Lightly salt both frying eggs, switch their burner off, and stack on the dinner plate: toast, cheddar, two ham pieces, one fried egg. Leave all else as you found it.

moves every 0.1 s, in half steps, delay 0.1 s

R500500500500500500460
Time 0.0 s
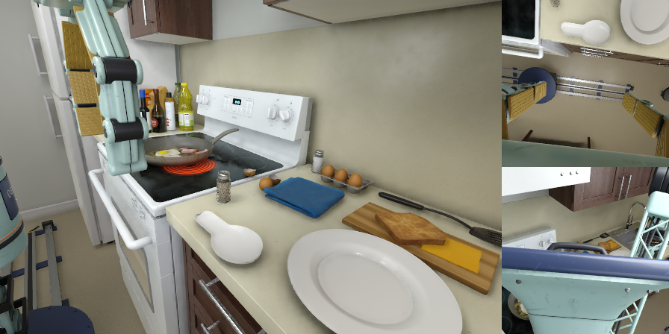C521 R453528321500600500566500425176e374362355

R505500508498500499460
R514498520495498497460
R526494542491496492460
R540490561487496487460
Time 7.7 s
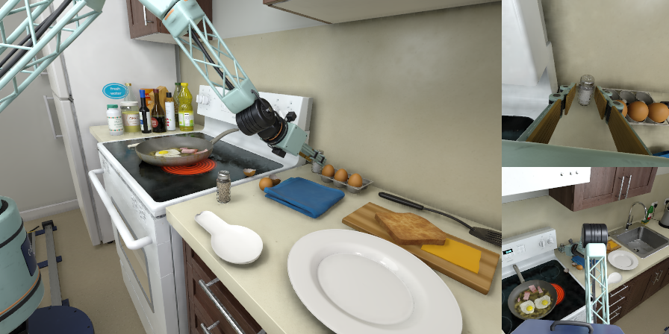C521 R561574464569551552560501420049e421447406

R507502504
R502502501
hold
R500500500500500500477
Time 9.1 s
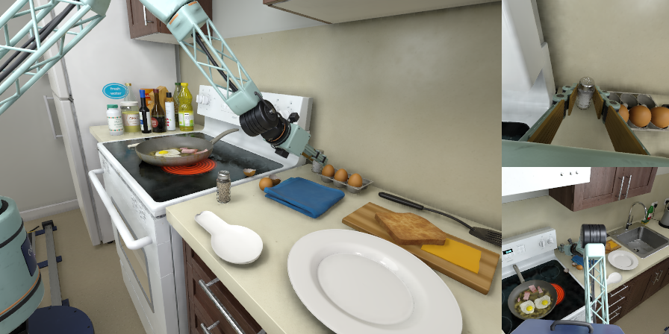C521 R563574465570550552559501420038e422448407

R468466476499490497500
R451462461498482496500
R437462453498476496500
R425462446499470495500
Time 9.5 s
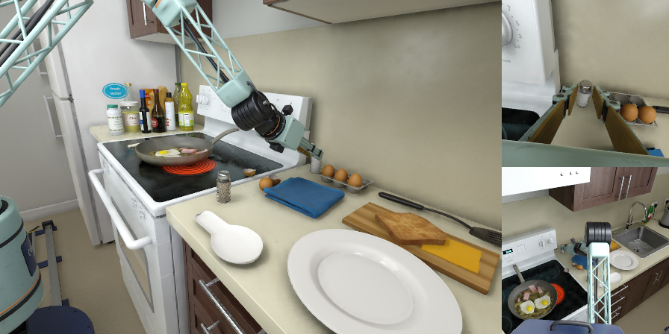C521 R554566459567549556566497425033e417442402

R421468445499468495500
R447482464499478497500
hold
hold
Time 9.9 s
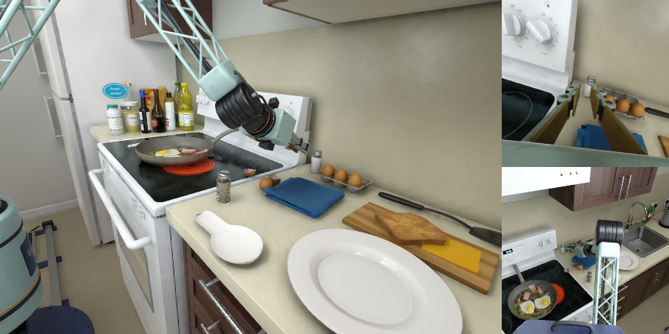C521 R541560449559547566576493436026e411435391

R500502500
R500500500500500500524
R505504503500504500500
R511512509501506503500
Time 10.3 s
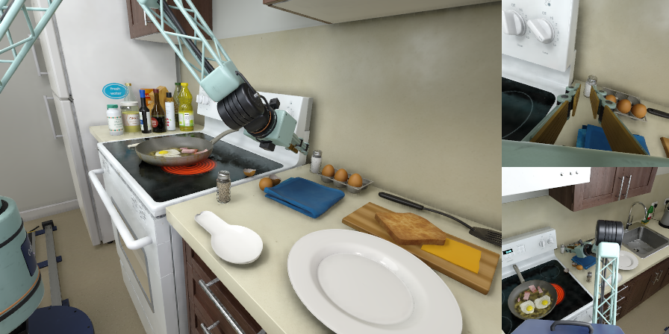C521 R542561450559547566577494436028e411435391

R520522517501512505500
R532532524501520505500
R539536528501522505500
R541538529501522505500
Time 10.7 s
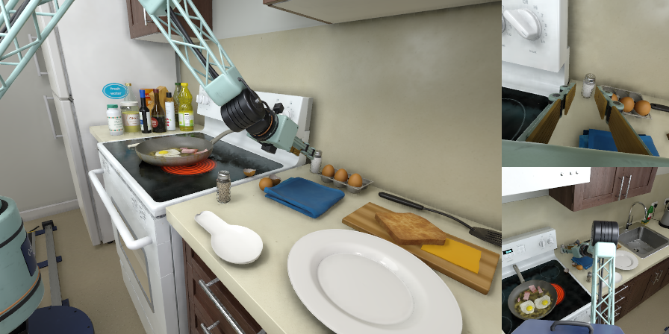C521 R547566454563549560570497429050e413437395

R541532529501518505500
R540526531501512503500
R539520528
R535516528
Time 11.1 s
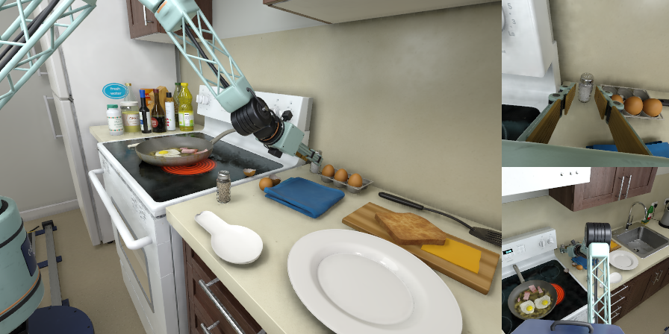C521 R556573461567550554563501422050e419443402

R529512522498502499500
R520508517
R509502508
hold
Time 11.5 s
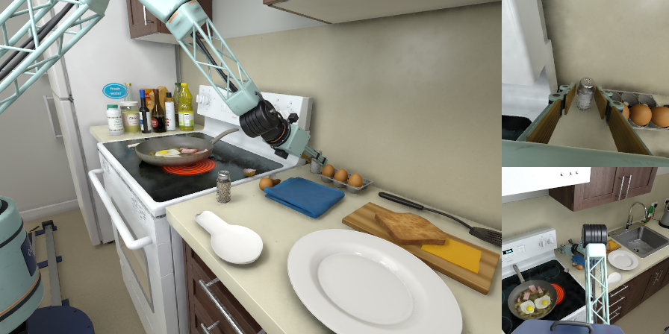C521 R561575465568551554562500422050e422448406

hold
R500500500501500498474
hold
hold
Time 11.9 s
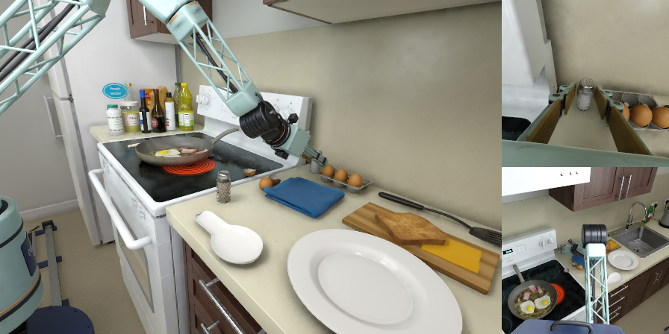C521 R562575465568550554562500421048e423448406

hold
hold
hold
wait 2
R499492497
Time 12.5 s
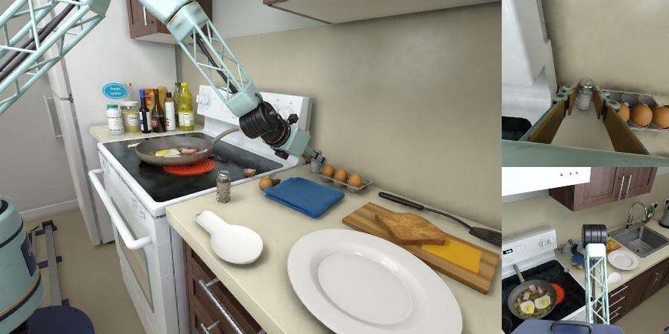C521 R562575465568550554562500421038e423448406

R494484494
R480472486500496500500
R468464476498492499500
R452458464498484496500
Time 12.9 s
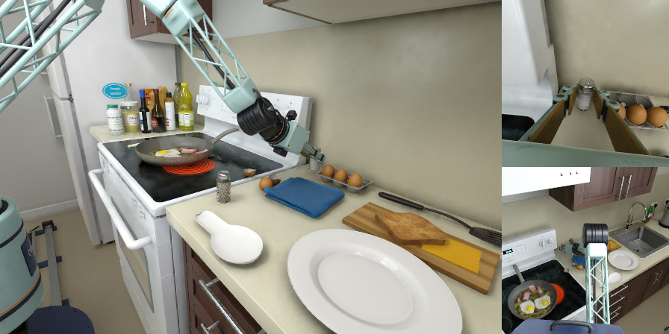C521 R559571463568550554563499422038e421446405

R438460456498478496500
R425460446499472495500
R416464445497470493500
R413468455497468493500
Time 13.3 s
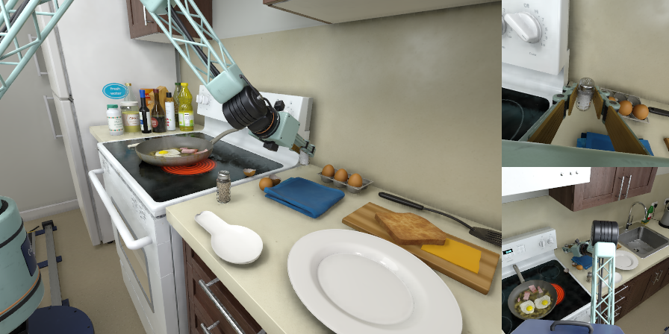C521 R545562452561548563574494433038e413437395

R411474470497468493500
R407480488497470493500
R401484506497472493500
R398488518497472493500
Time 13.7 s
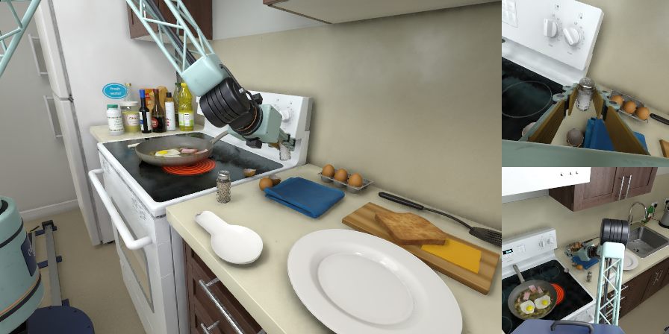C521 R525557447551546573585487449038e405430386

R396490526498472492500
R394494529498470492500
R394492529498470492500
R394492529497470493500
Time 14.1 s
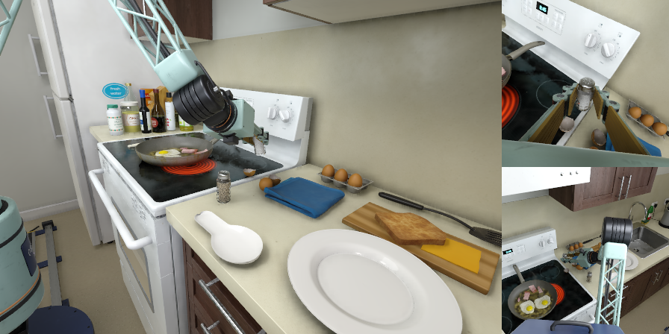C521 R502554452541544580591479465038e397424385

R394490529498470492500
R395490530498470492500
R394492529498470492500
R394492529498472492500
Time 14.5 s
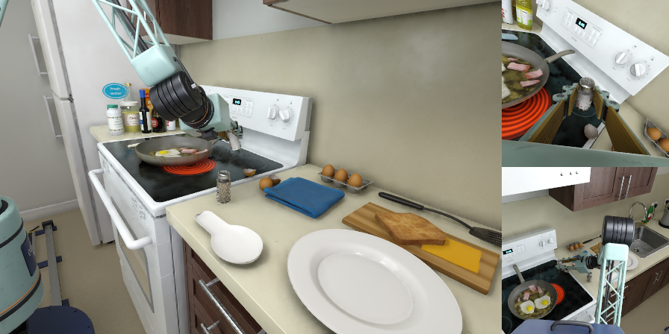C521 R480552458528543586594471483038e390419386

R394492529498472492500
R394490529496470491500
R395490528496470491500
R395492528497472493500
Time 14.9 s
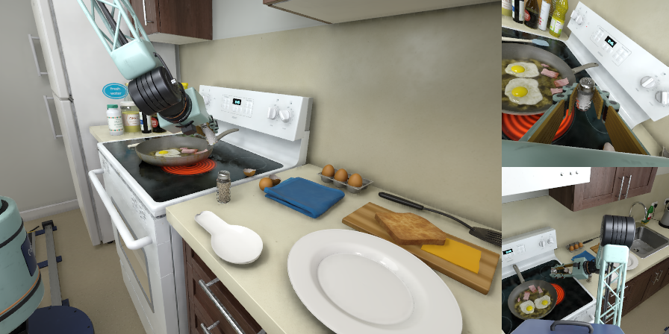C521 R456550464516544588593463502038e381414388

R396492529497472493500
R406492525498474492500
R420494520499476495500
R441496516499482497500
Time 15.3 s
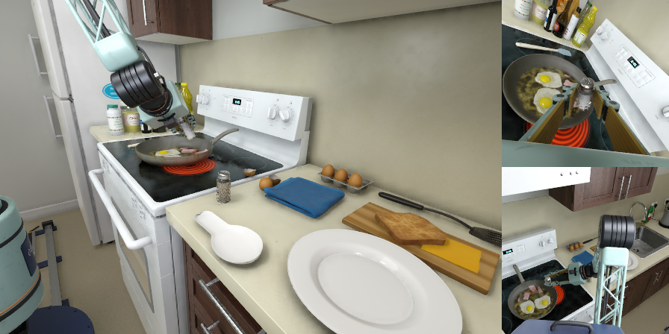C521 R435549469504545589588457518038e372409390

R463498511499488497500
R484498504
hold
hold
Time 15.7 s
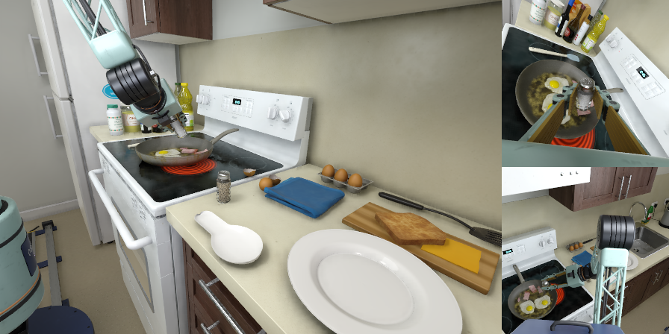C521 R428548471499546589586455524038e369408391

R499508509504488474500
R499514518508478449500
R499518521508476440500
R499516518507476441500
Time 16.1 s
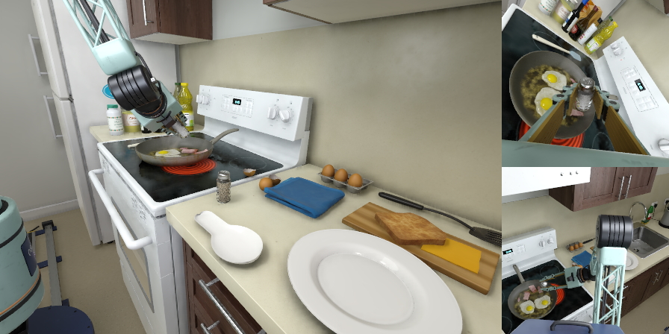C521 R428550473500543590569435531038e372409392

R499516518507474441500
R500518519508474440500
R499518521508474440500
R498518520507474439500
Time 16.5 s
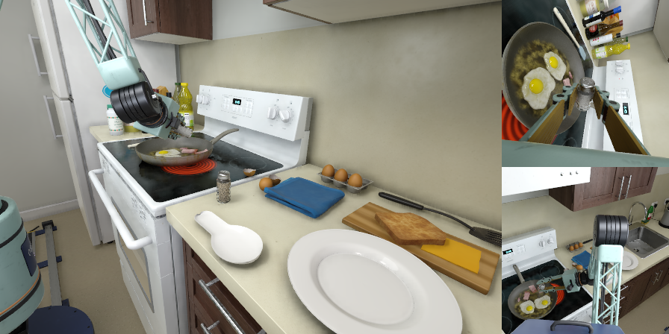C521 R428554478501537593526410535038e380414394

R499516518508474437500
R499512513507474434500
R500510512505474430500
R498506508504474428500
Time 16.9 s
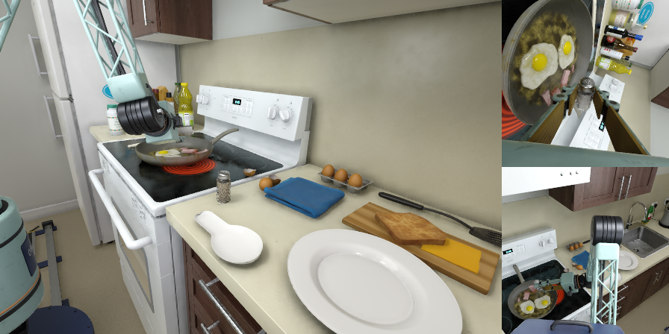C521 R428557481499532595473409530038e389419396

R500504504502474427500
R500500500500474426500
R500498500501476424500
R500500500501476424500
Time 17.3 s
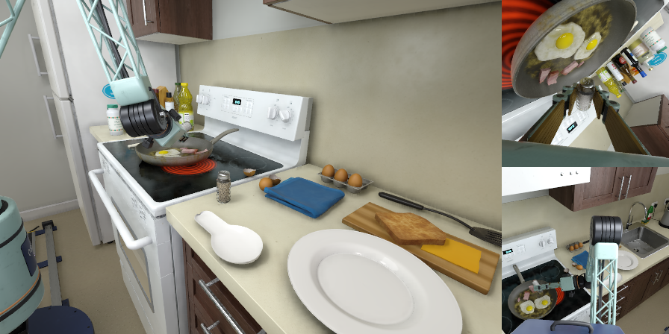C521 R428558482498531595423439518038e391420397

R498486515500480437500
R497450556501488468500
R490448559499496490500
R477508491
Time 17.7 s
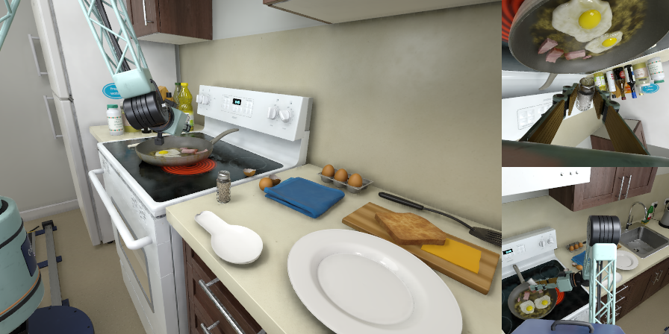C521 R427552490497532595405471506038e387418400

R480536451504504500500
R506492506
R513466545
R493510491
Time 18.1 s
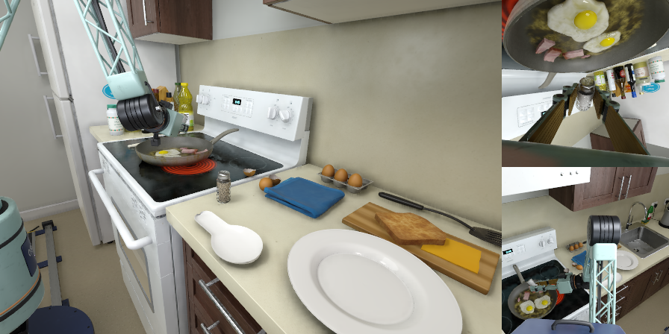C521 R426552489497530595405471507038e386418400

R483550436
R488538451
R488514497
R479502534
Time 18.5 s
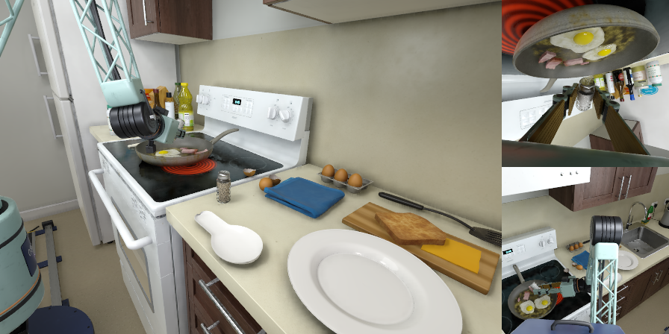C521 R423558482499529596404471508038e390420397

R468500558
R460500567
R459500569
R461500565
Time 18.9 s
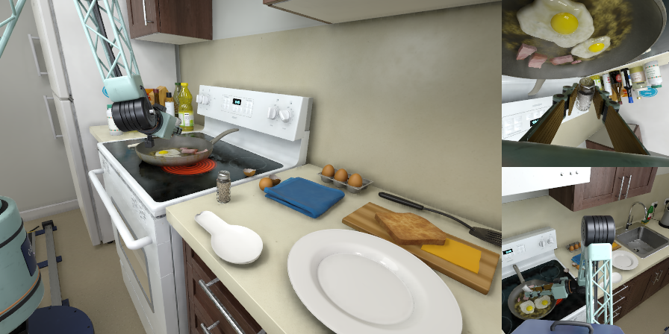C521 R416558495498531595404472508038e387418405

R475486569
R502450583
R515450565
R496506488
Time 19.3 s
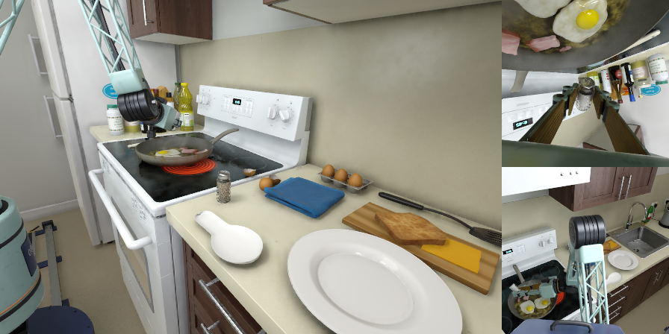C521 R413552512497532595405471506038e379416415

R488536451
R506490506
R514466546
R495508492
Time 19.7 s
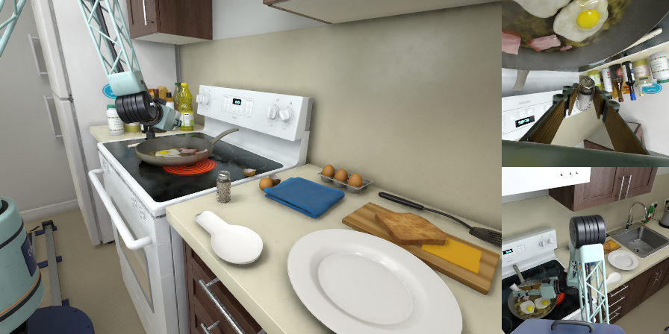C521 R413552511498530595405471507038e380416415

R488534451
R505490508
R513466548
R495510492
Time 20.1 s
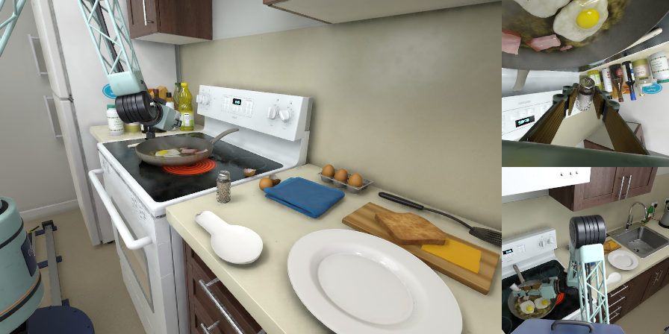C521 R413552511498530595405471507038e380416415

R484548434
R486538450
hold
R499502502
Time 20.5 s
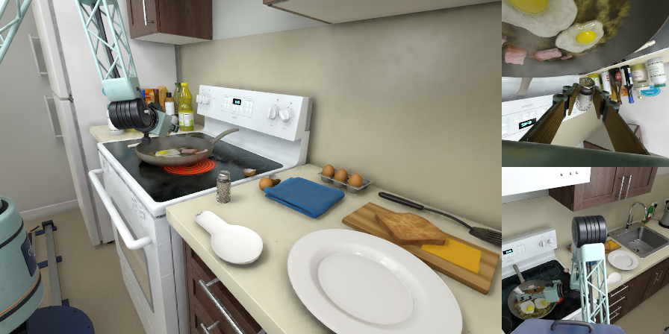C521 R411558504499530596405471508038e384418414

hold
R501498498500502504500
R501498498499506513500
R503494499499510529500
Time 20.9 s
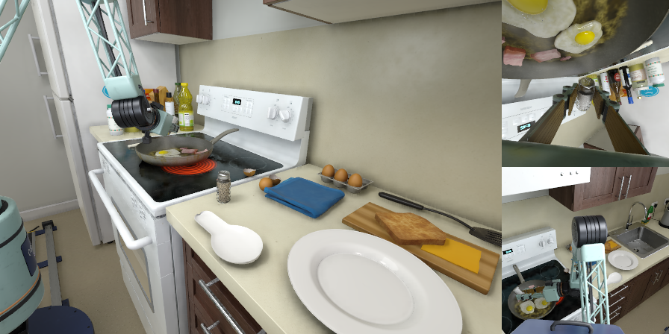C521 R411558504498531595405469508038e383418414

R504490500499518548500
R507488500498522562500
R508486498498524566500
R508486498498524566500
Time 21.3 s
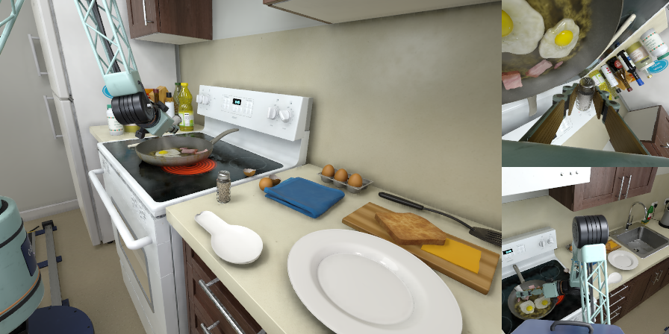C521 R412556504499532595427435521038e381416413

R511486497499524567500
R520488493499526567500
R532488486502526567500
R549492476504528559500
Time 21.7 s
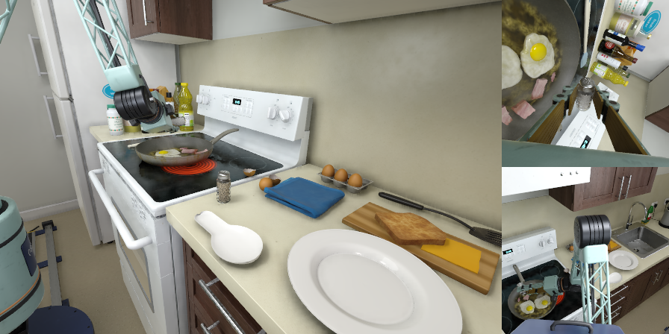C521 R416553503499533594473409532038e378414411

R568498468505528550500
R583500459508528542500
R591502454509528536500
R595502454509528531500
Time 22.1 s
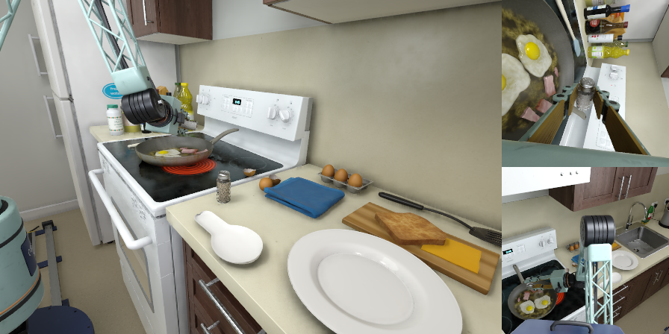C521 R431553495506530595515406529038e383416406

R595504454508528530500
R593504453508530530500
R594502452508530530500
R594502452506530529500
